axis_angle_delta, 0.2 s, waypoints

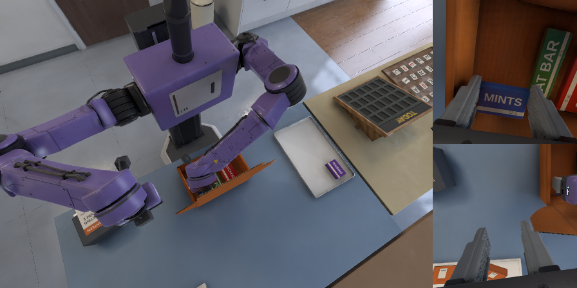R 394 -301 288, -1 -3 -100, 0 100 -3, 40. L 382 -134 67, -1 0 -100, 6 100 0, 59. Base. Camera 512 -187 835, -30 23 -93, 53 85 4

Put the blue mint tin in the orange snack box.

right position: 0.0 0.0 0.0; rotation: -0.03 -0.84 -0.53 0.8
left position: 0.1 0.1 -4.0; rotation: -0.81 -0.49 -0.33 0.5; gripper: 5.0
base: 0.1 0.0 0.0
